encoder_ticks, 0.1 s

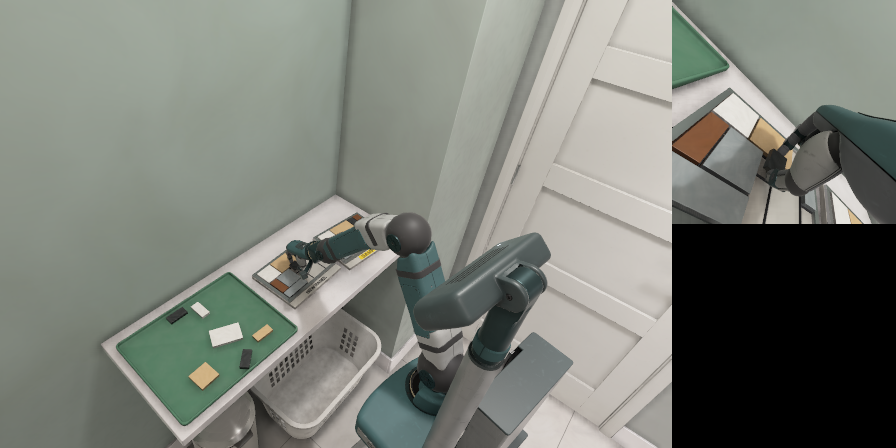R joints 1 26 115 -10 -7, 646 3 46, 21 -7 -97, 98 8 21, 12, tips 14 28 124, 16 66 125, 7 43 68. Torso joints 594. Base. Camera -173 604 1109, 55 -52 -65, -64 -76 7
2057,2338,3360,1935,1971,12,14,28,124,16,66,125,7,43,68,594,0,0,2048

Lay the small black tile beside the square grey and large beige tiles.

2059,2341,3363,1929,1978,0,15,33,123,16,61,125,7,44,68,594,0,0,2048
